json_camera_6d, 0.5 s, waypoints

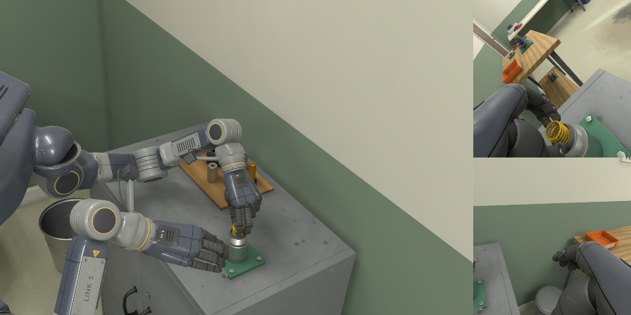R -83 178 1132, 19 43 88, 98 0 -21, 96, tips 15 -12 123, 21 106 124, 4 106 125, -13 107 122, -28 104 102. L 5 170 1440, 3 89 45, -37 -41 83, 26, tips 15 -26 124, 24 -68 126, 6 -67 125, -10 -42 56, -22 -41 51. Base. Camera 1079, 6 -82 -58
{"right": {"position": [-0.083, 0.178, 1.132], "rotation": [0.090, -0.902, 0.422, 0.978, 0.000, -0.208], "gripper": 0.096, "thumb": [0.015, -0.012, 0.123], "index": [0.021, 0.106, 0.124], "middle": [0.004, 0.106, 0.125], "ring": [-0.013, 0.107, 0.122], "little": [-0.028, 0.104, 0.102]}, "left": {"position": [0.005, 0.170, 1.440], "rotation": [-0.927, 0.196, -0.321, -0.375, -0.410, 0.832], "gripper": 0.026, "thumb": [0.015, -0.026, 0.124], "index": [0.024, -0.068, 0.126], "middle": [0.006, -0.067, 0.125], "ring": [-0.010, -0.042, 0.056], "little": [-0.022, -0.041, 0.051]}, "base": [0.000, 0.000, 0.000]}

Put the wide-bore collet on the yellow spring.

{"right": {"position": [-0.083, 0.178, 1.132], "rotation": [0.089, -0.902, 0.423, 0.978, -0.001, -0.208], "gripper": 0.096, "thumb": [0.015, -0.012, 0.123], "index": [0.021, 0.106, 0.124], "middle": [0.004, 0.106, 0.125], "ring": [-0.013, 0.107, 0.122], "little": [-0.028, 0.104, 0.102]}, "left": {"position": [0.005, 0.169, 1.441], "rotation": [-0.927, 0.196, -0.321, -0.375, -0.409, 0.832], "gripper": 0.040, "thumb": [0.015, -0.019, 0.124], "index": [0.023, -0.074, 0.126], "middle": [0.006, -0.074, 0.125], "ring": [-0.010, -0.041, 0.064], "little": [-0.021, -0.040, 0.058]}, "base": [0.000, 0.000, 0.000]}
